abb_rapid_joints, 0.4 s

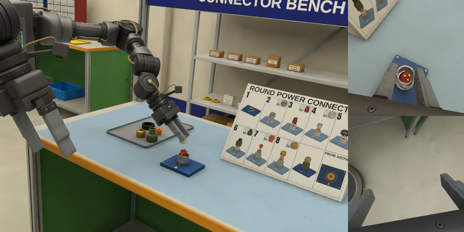R joints 1 117 15 143 -63 7 -73, 385 -427 304, 42 2 -91, 66 -69 30, 110. L joints 88 37 -108 109 -34 -40 -57, 629 159 111, 67 -26 -69, -37 -93 0, 29. Torso joints 849. Base. Camera 575 -962 551, 1 95 -32, 100 1 8
T_ROB_R: MoveAbsJ [1.4,117.1,14.8,142.7,-62.8,6.7,-73.3], vmax, fine, tool0;
T_ROB_R: g_MoveTo 110.0;
T_ROB_L: MoveAbsJ [87.6,37.1,-108.3,109.0,-33.9,-40.0,-57.4], vmax, fine, tool0;
T_ROB_L: g_MoveTo 28.7;
Set_torso [848.6];
Set_base [0.0,0.0,0.0];

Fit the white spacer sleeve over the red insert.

T_ROB_R: MoveAbsJ [1.5,116.8,14.7,142.6,-62.9,6.7,-73.5], vmax, fine, tool0;
T_ROB_L: MoveAbsJ [84.6,35.7,-108.6,106.1,-29.1,-39.7,-62.1], vmax, fine, tool0;
T_ROB_L: g_MoveTo 19.5;
